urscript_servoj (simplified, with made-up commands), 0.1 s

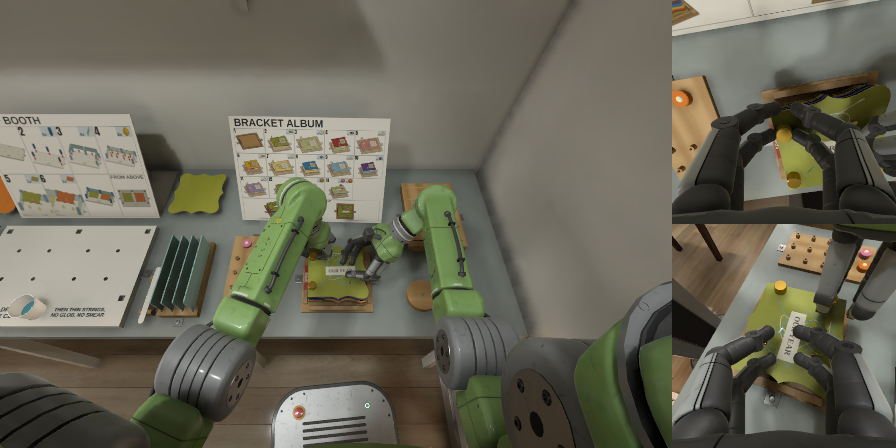R joints 7 -26 84 28 87 -127 26, 420 -75 78, -18 68 -71, 97 25 0, 20, tips 19 -18 147, 18 18 147, -18 19 147, -18 -18 147. L joints -25 -23 87 29 31 -104 131, 486 17 69, 13 -4 -99, -28 -96 0, 9, tips 18 14 145, 18 -11 145, -18 -16 146, -18 17 147. Torso joints 742. Base. Head -5 57. Camera 100 -7 776, 54 -5 -84, -9 -100 0
right: servoj([0.1270, -0.4616, 1.4633, 0.4857, 1.5205, -2.2158, 0.4491])
right: rq_move(215)
right: set_thumb([0.019, -0.018, 0.147])
right: set_index([0.018, 0.018, 0.147])
right: set_middle([-0.018, 0.019, 0.147])
right: set_ring([-0.018, -0.018, 0.147])
left: servoj([-0.4285, -0.3977, 1.5270, 0.5094, 0.5497, -1.8103, 2.2801])
left: rq_move(236)
left: set_thumb([0.018, 0.014, 0.145])
left: set_index([0.018, -0.011, 0.145])
left: set_middle([-0.018, -0.016, 0.146])
left: set_ring([-0.018, 0.017, 0.147])
set_torso([0.742])
set_base([0.000, 0.000, 0.0000])
set_head([-0.0883, 0.9935])

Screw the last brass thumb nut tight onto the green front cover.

right: servoj([0.1272, -0.4607, 1.4491, 0.4874, 1.5134, -2.2072, 0.4361])
right: set_index([0.018, 0.018, 0.146])
right: set_middle([-0.018, 0.021, 0.147])
right: set_ring([-0.018, -0.023, 0.149])
left: servoj([-0.4054, -0.3830, 1.4889, 0.5483, 0.6386, -1.8465, 1.7779])
left: rq_move(255)
left: set_thumb([0.018, 0.004, 0.141])
left: set_index([0.018, 0.002, 0.139])
left: set_middle([-0.018, 0.003, 0.138])
left: set_ring([-0.018, -0.003, 0.138])
set_base([0.000, 0.000, -0.0001])
